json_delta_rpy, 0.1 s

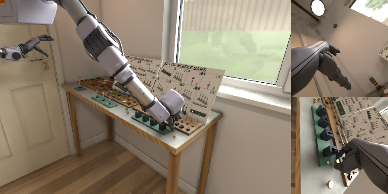R 181 -684 21, 20 -19 -96, 89 46 9, 3, tips 15 33 124, 22 59 125, 5 43 69, -11 41 61, -27 38 56. L 289 257 339, 92 -15 -37, -34 20 -92, 96, tips 15 12 123, 26 -105 124, 5 -106 125, -16 -106 122, -40 -102 103. Base. Camera -499 -866 434, 84 40 -35, 44 -90 1

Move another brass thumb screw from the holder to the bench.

{"right": {"position": {"x": 0.0, "y": 0.0, "z": 1.0}, "grip": 0.00}}
